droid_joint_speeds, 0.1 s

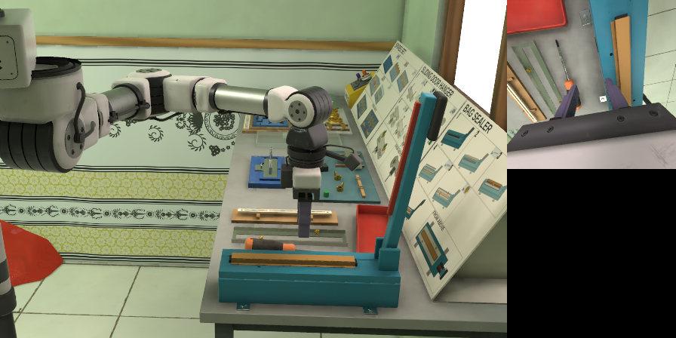R joints -63 87 87 116 91 94 -36, 678 37 926, 0 0 -100, -31 -95 0, 49. Torso joints 662. Base. Camera 311 -921 1423, 25 90 -36, 96 -27 1

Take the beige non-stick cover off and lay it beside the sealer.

[0.32, 0.01, 0.01, 0.13, 0.00, -0.04, -0.46, 0.60, 0.000, 0.000, 0.000, 0.00]
